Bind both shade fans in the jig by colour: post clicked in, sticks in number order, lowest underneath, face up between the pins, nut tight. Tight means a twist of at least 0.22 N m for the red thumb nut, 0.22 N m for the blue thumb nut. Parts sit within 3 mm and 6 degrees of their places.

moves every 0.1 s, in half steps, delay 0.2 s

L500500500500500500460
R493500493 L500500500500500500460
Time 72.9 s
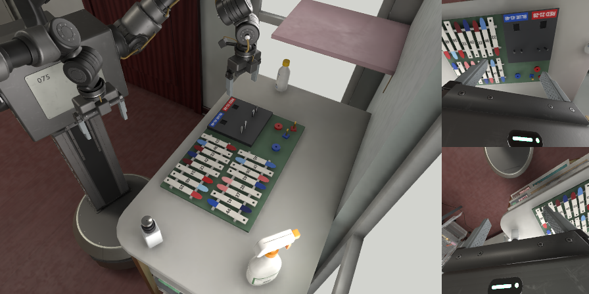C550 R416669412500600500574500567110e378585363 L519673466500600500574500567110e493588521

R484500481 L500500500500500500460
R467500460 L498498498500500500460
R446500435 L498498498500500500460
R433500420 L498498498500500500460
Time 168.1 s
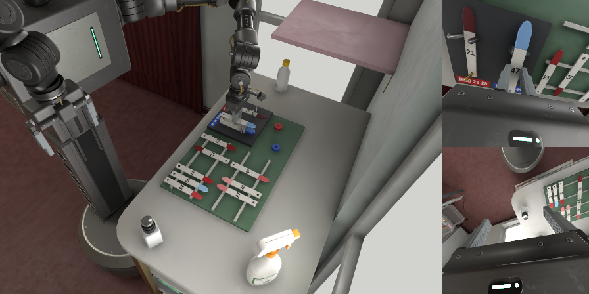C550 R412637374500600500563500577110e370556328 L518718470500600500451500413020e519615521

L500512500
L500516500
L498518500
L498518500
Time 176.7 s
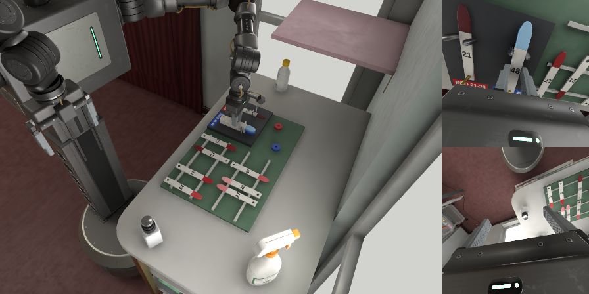C550 R412637374500600500563500577110e371556328 L518722470500600500451500413027e519617520

L498490500
L498480500
L494476490
L483480477
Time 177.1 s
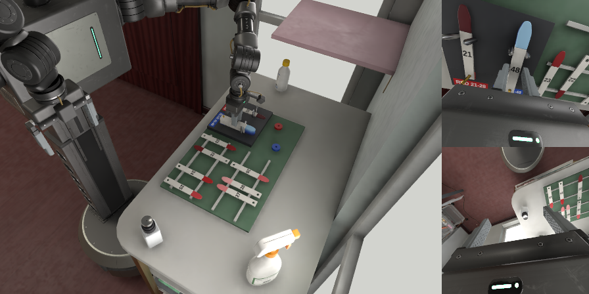C550 R412637374500600500563500577110e371556328 L518720470500600500451500413027e519616520

L470488455500502500500
L455496434
L442498413e513500401
L435500401e508500383
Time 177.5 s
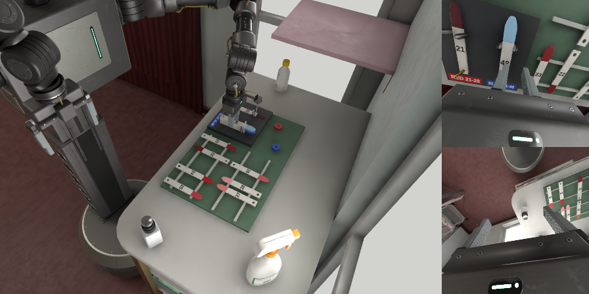C550 R412637375500600500563500577110e371556328 L511717461500600500450500413027e521616512

L435506407
L440516417
L455532438
L470546457
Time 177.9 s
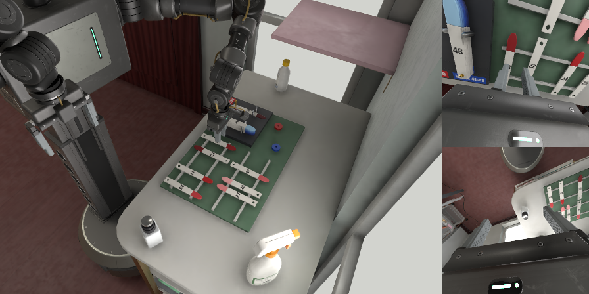C550 R412637374500600500563500577110e371556328 L498719442500600500450501413027e521618488

L487542481
L496530494
L500516500
hold
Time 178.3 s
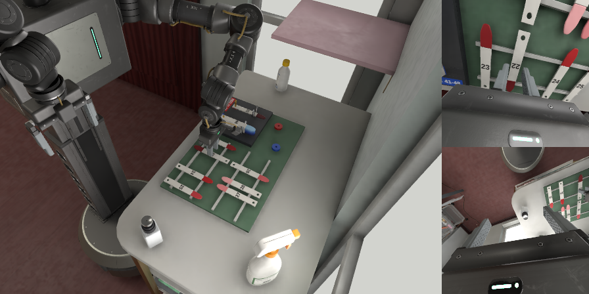C550 R412637374500600500563500577110e371556328 L494727436500600500450500413027e519625480

hold
L498498500500502500500
hold
L500500500
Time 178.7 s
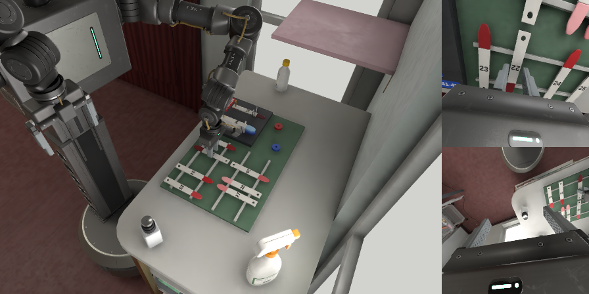C550 R412637374500600500563500577110e370556328 L494728436500600500450500414027e519625480

L502508500
L500514500
L500516500
L500512500
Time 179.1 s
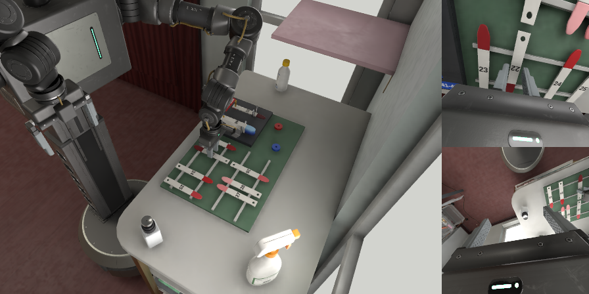C550 R412637374500600500563500577110e370556328 L494729436500600500449500414027e519626480

L500506500
hold
hold
L500500500500500500495
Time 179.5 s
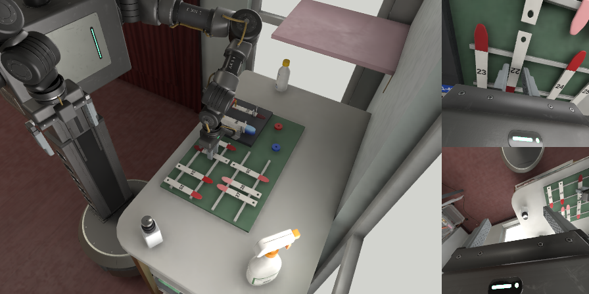C550 R412637374500600500563500577110e370556328 L494731436500600500449500414027e519628480

hold
hold
L500500500500500500495
hold
L500500500500500500495
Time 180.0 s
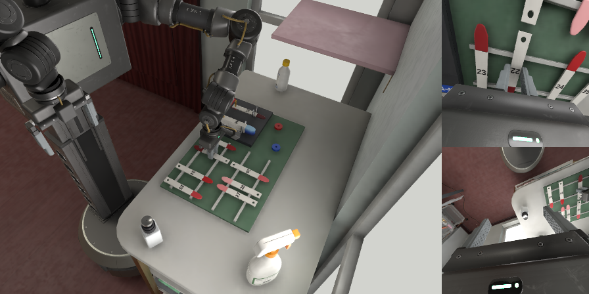C550 R412637374500600500563500577110e370556328 L494731436500600500449500414021e519628480

L500498500
L500488500500500500495
L500474502500496500500
L504454510500480500500e507462514
L511440519500460500500
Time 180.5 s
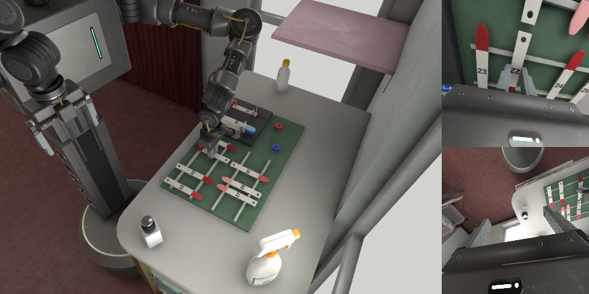C550 R412637374500600500563500577110e370556328 L495728436500600500450500413020e519626480

L522444535500434500500
L530460549500412502500
L539480562500400502500
L545492570500398500500e502496584
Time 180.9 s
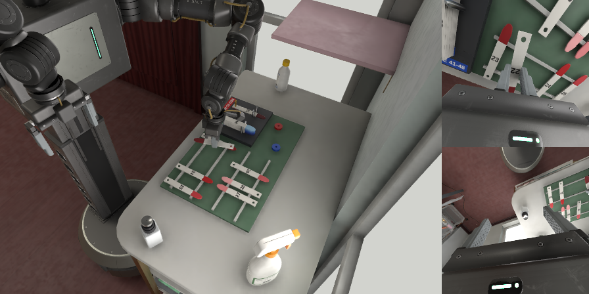C550 R412637374500600500563500577110e371556328 L499717443500600500494500400020e521618490

L546500572500398500500e498496584
L546500572500398500500e494496586
L546500572500398500500
L546500572502398500500
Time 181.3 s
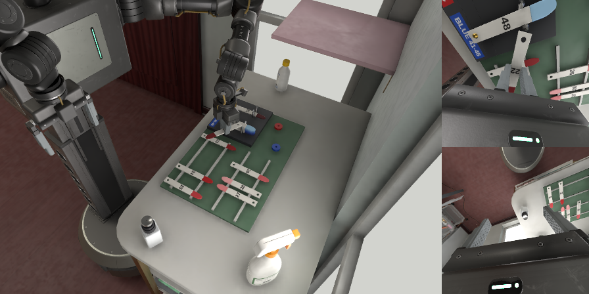C550 R413637374500600500563500577110e370556328 L508716458500600500565500424020e521618509

L546500572502398500500
L546500572500398500500
L546500572500398500500e478498573
L544500572500398500500e477494565
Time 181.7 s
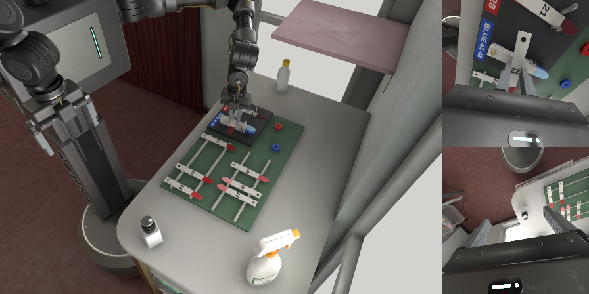C550 R412637374500600500563500577110e370556328 L518716473500600500599500490020e517619526

L544500570500398500500
L541498562500400498500
L533500550500410500500
L522502537500426500500
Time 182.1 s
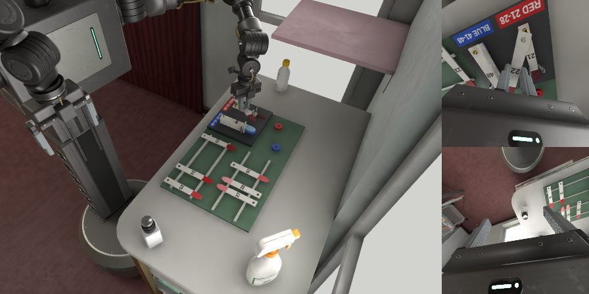C550 R412637374500600500563500577110e370556328 L528716488500600500579500561020e512619539

L513508521502452500500
L506512510502478500500
L502508502500494500500
L500502500
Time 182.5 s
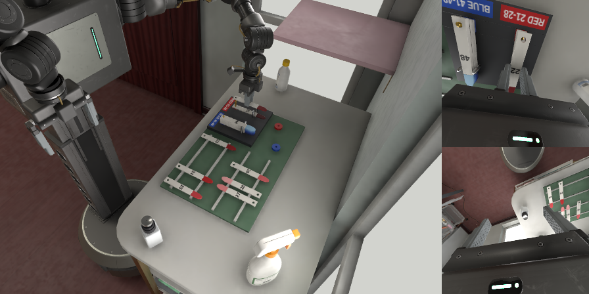C550 R412637374500600500563500577110e370556328 L531718494500600500551500586020e511620542

hold
hold
L498504500500498500500
L498508498
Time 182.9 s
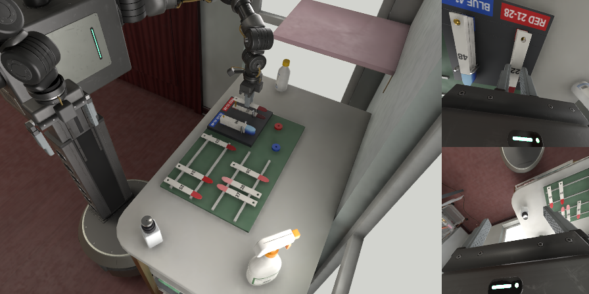C550 R412637374500600500563500577110e370556328 L531718494500600500550500587020e511620543

L500514498
L500518500
L500522500
L500524500
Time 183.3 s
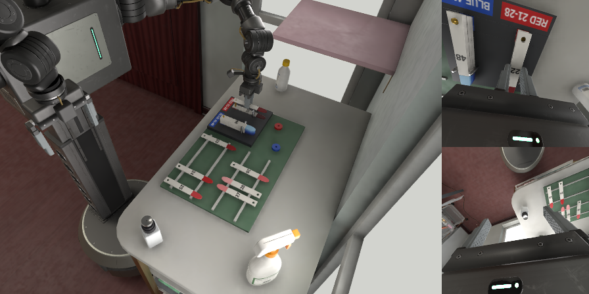C550 R412637374500600500563500577110e370556328 L531721494500600500549500587020e511621542

L498526500e504504492
L500524500
L500518498
L500512498
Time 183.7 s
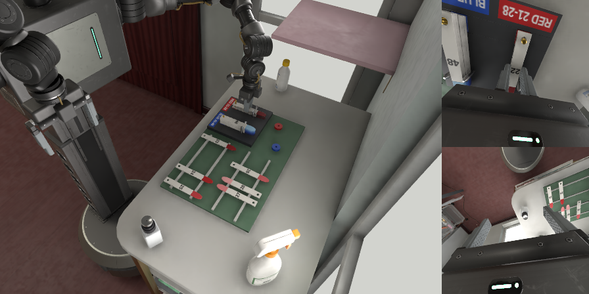C550 R412637374500600500563500577110e370556328 L531726494500600500549500587020e512623540

L500504500
hold
hold
L500500500500500500510
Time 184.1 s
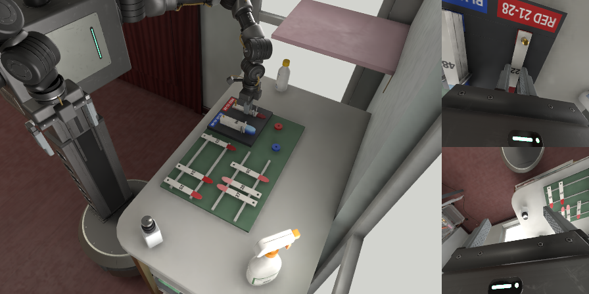C550 R412637374500600500563500577110e371556328 L531728494500600500549500587020e512623539

L500500500500500500507
hold
hold
L500494500
L500482500
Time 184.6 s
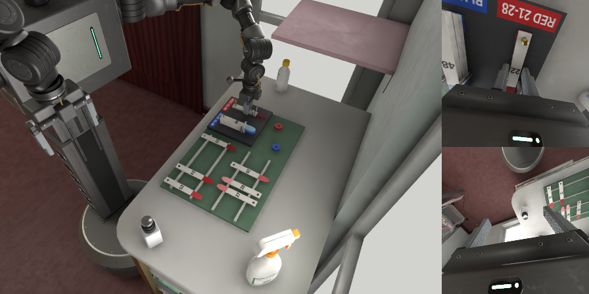C550 R412637374500600500563500577110e370556328 L531728493500600500549500587027e512623539

L500466500
L498452500500502500500
L496452496500514500500
L491468488500534500500
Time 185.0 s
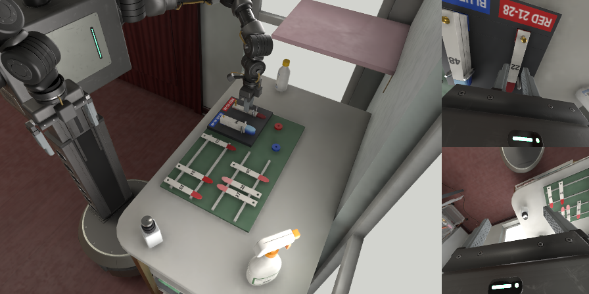C550 R412637374500600500563500577110e370556328 L531721493500600500550500587027e511621542

L483486479500558500500
L474496467500584500500e511492479
L468500458500598500500
L461500450500604500500
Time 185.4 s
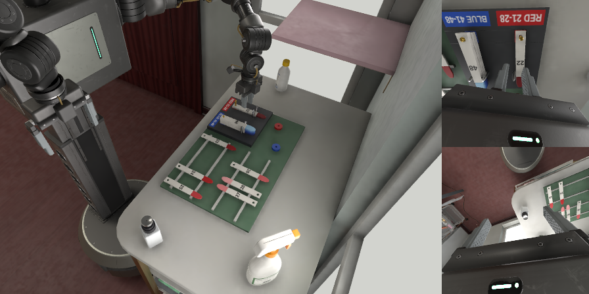C550 R412637374500600500563500577110e370556328 L527717489500600500580500559027e512619540

L459500448502602500500
L457500448500604500500e520496449
L459500448500604500500
L459500448500602500500
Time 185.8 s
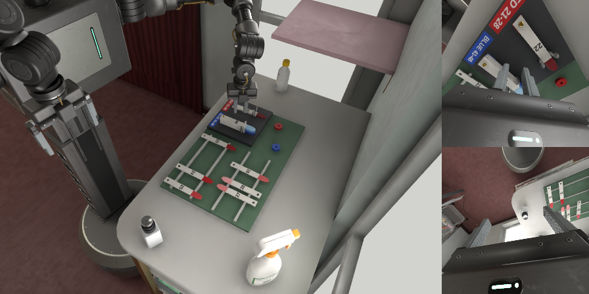C550 R412637374500600500563500577110e370556328 L519717478500600500599500486027e516618531

L457500448500604500500
L459500448500602500500e515498443
L459500448500604500500e515492437
L457498448500604500500
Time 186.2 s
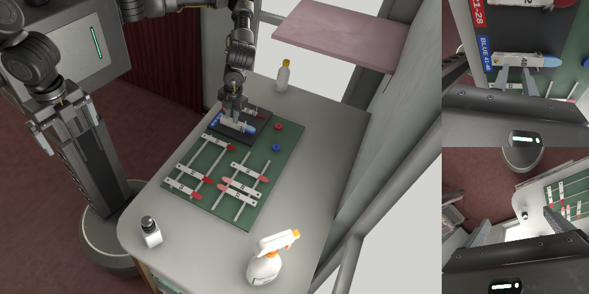C550 R412637374500600500563500577110e371556328 L510717467500600500562500422027e519618519

L459502450500602500500
L464508452500604500500
L470522463500594500500
L479540473500578500500e500526454
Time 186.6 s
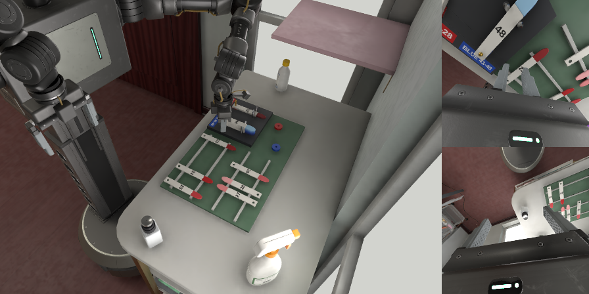C550 R412637374500600500563500577110e370556328 L502718456500600500490500401027e521619505

L487546485500550500500e498526466
L494538492500526500500
L498524498498508500500
hold
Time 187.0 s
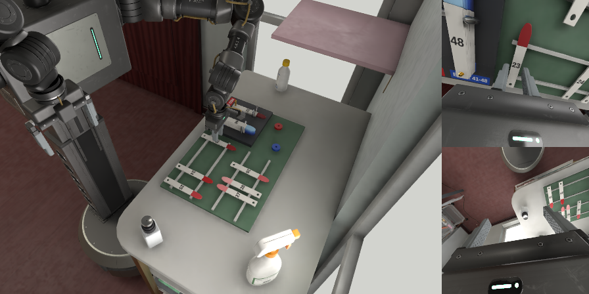C550 R412637374500600500563500577110e370556328 L499726452500600501450501413027e521624497

hold
hold
hold
hold
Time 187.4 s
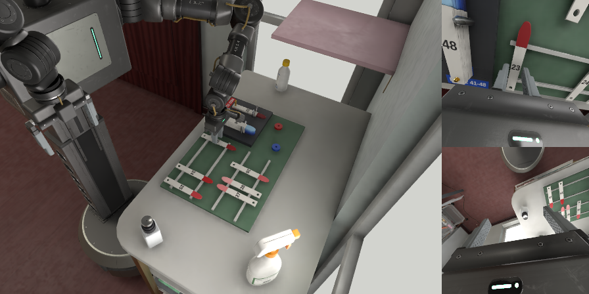C550 R412637374500600500563500577110e370556328 L499728452500600500450500413027e521625498

L500506498
L500514500
L500516500
L498514500
hold
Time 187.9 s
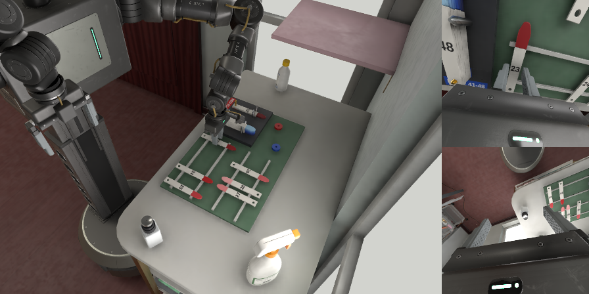C550 R412637374500600500563500577110e370556328 L499730452500600500450500413027e521626498

L500502500
hold
hold
L500500500500500500495
hold
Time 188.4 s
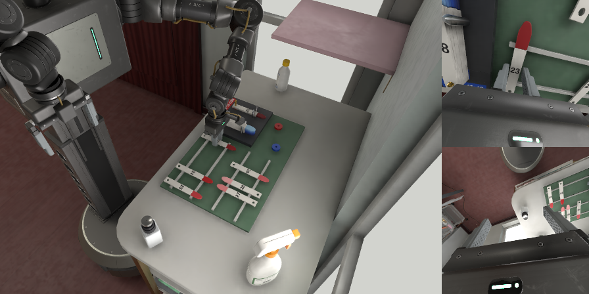C550 R412637374500600500563500577110e370556328 L499731452500600500450500413027e521627497

L500500500500500500495
L500500500500500500495
hold
L500500500500500500495
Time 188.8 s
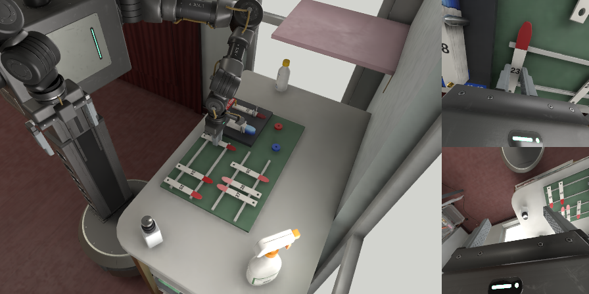C550 R412637374500600500563500577110e370556328 L499731452500600500450500413020e521627497

L500496502500500500495
L500486502500500500504
L502472504
L511452515
L524438531
L543444556
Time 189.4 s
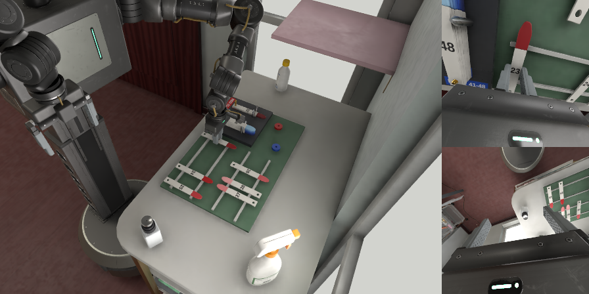C550 R412637374500600500563500577110e370556328 L499727453500600500450500413020e521623500

L562462579e489464601
L575484596e481474611
L579496602
L579500600
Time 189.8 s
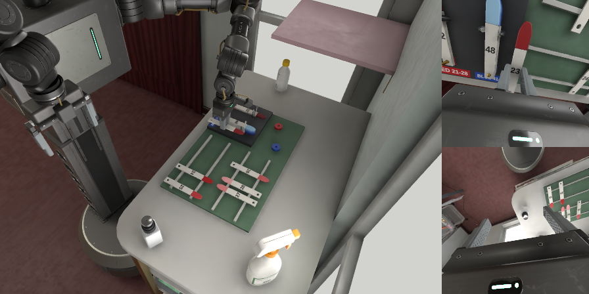C550 R412637374500600500563500577110e370556328 L510716466500600499450499413020e519615521

L577500594
L562500577
L543500558
L526506533
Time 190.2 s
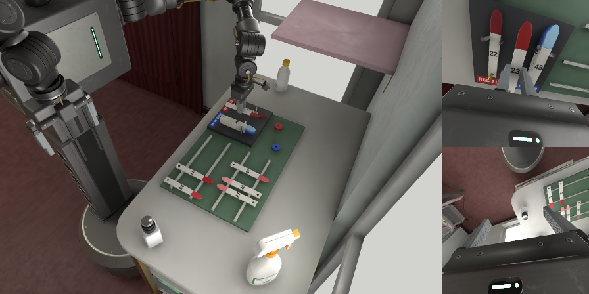C550 R412637374500600500563500577110e370556328 L526716487499600499451499413020e513615539

L513512513
L504510502
hold
hold
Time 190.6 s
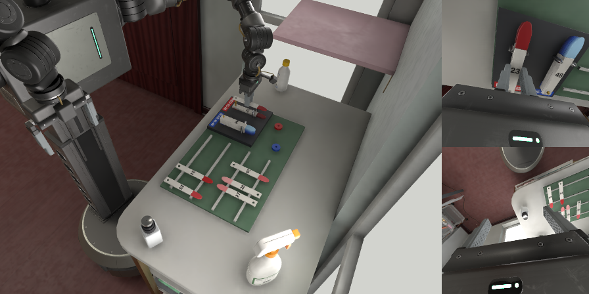C550 R412637374500600500563500577110e370556328 L531718494500600500450500413020e512616541

hold
hold
L498504500
L500508500
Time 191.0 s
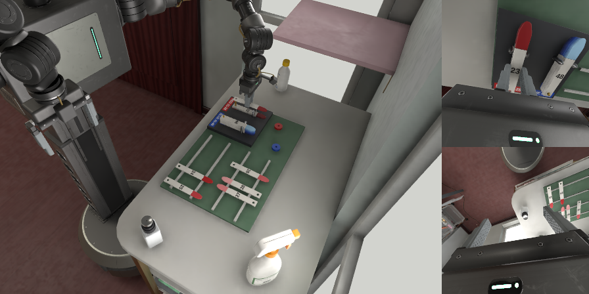C550 R412637374500600500563500577110e370556328 L531718493500600500450500413020e512616541

L500514500
L500518500
L500520500
L500520500
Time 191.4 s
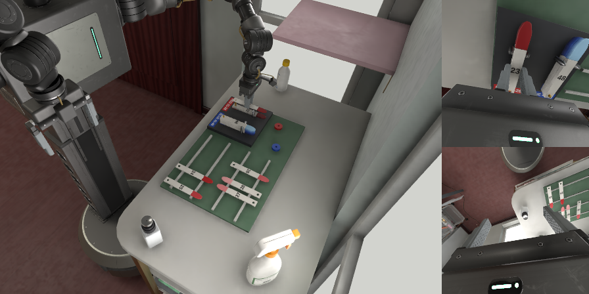C550 R412637374500600500563500577110e370556328 L531721493500600500450500413020e512617540

L498522500
L500520500
L500516500
L500510500
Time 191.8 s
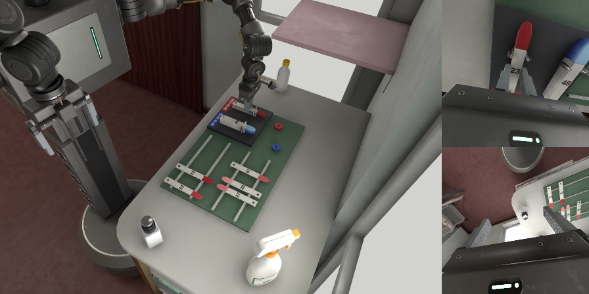C550 R412637374500600500563500577110e370556328 L531726494500600500450500413020e513619539

L498506500
hold
hold
L500502500500500500510
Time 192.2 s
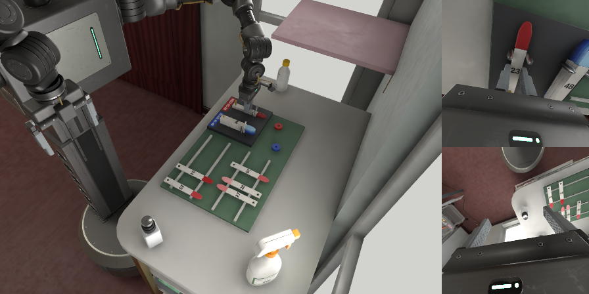C550 R412637374500600500563500577110e370556328 L531727493500600500450500413020e513620538

L500502500500500500507
hold
hold
L500492500
L500480500
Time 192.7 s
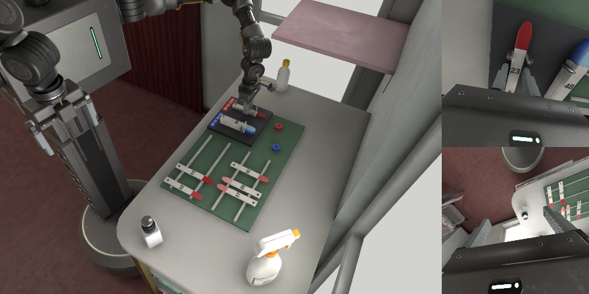C550 R412637374500600500563500577110e370556328 L531727493500600500450500413027e513620538

L498464500
L498452498
L491456486
L478474467
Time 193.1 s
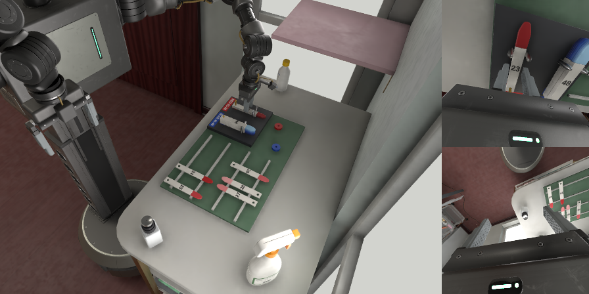C550 R412637374500600500563500577110e370556328 L531722493500600500450500413027e512618541

L461490444
L446498419
L433500401
L425500392
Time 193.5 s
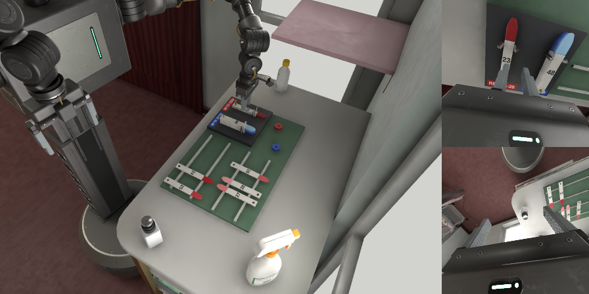C550 R412637375500600500563500577110e370556328 L525717485500600500450500413027e515617534

L424500390
L422500390e524504375
L422500390
L422498390
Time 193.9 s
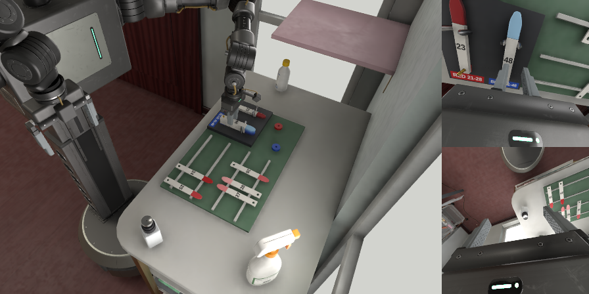C550 R412637374500600500563500577110e370556329 L509717462500600500450500413027e521619510

L422500390
L424500390
L425502392
L429506399e464510378
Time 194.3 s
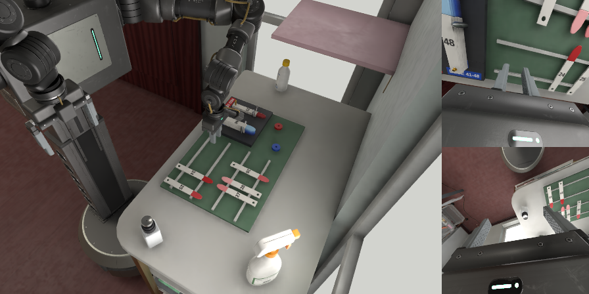C550 R412637374500600500563500577110e370556329 L493717438501600500450500413027e520621480

L440520415e463516400
L457540438
L474548463
L489540485
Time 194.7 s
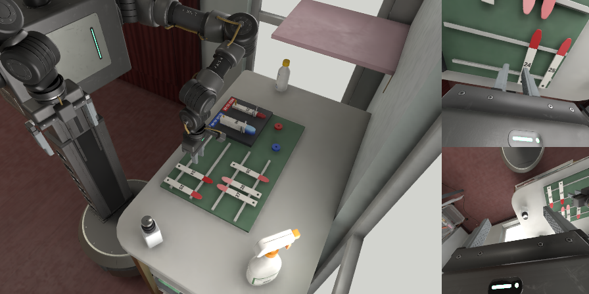C550 R412637374500600500563500577110e370556328 L479720418500600500450501413027e512626458

L498524498
L500510500
hold
hold
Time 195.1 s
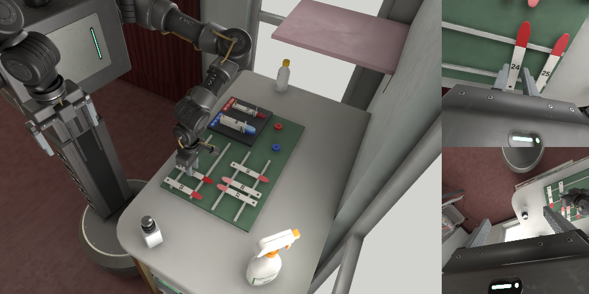C550 R412637374500600500563500577110e370556328 L477728414500600500450500413027e510631456

hold
hold
L500506502
L500514502
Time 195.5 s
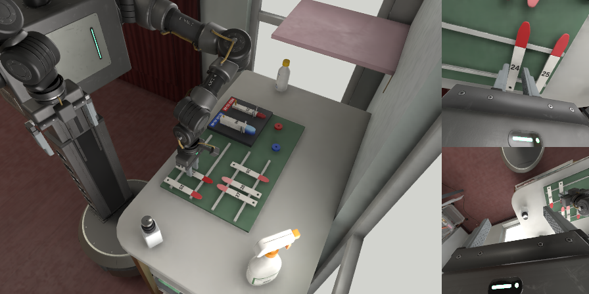C550 R412637374500600500563500577110e370556328 L476728414500600500450500413027e510631456

L500516500
L500512500
L498508500
hold
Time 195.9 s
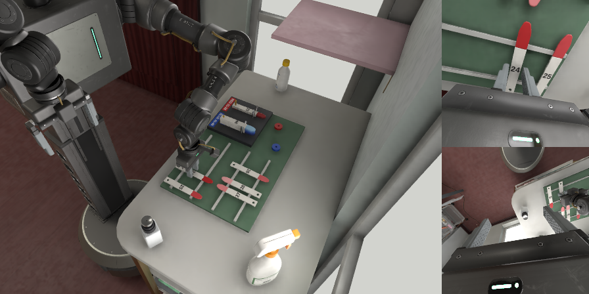C550 R412637374500600500563500577110e370556328 L477730414500600500450500413027e510633456

hold
hold
L502498500500500502495
hold
L500500500
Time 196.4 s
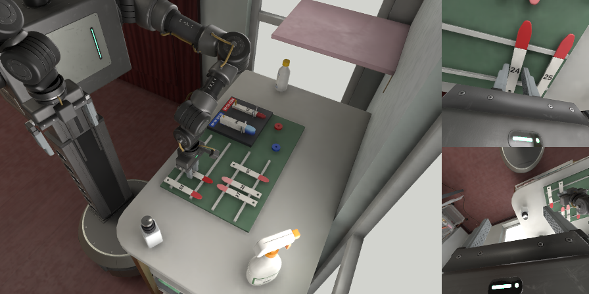C550 R412637374500600500563500577110e370556328 L476731414500600500450500413027e510633456

hold
L498500500500500500495
hold
hold
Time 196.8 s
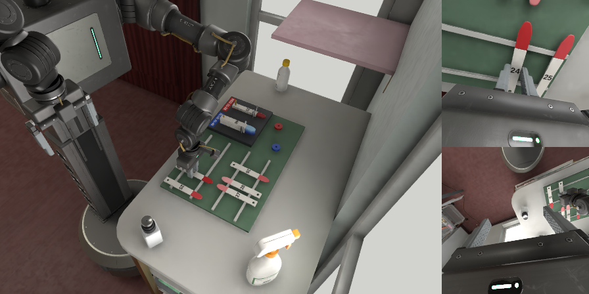C550 R412637374500600500563500577110e370556328 L477731414500600500450500413021e510633456

L500500502500500500495
L500492502
L500480500500500500504
L506462508
L515442523
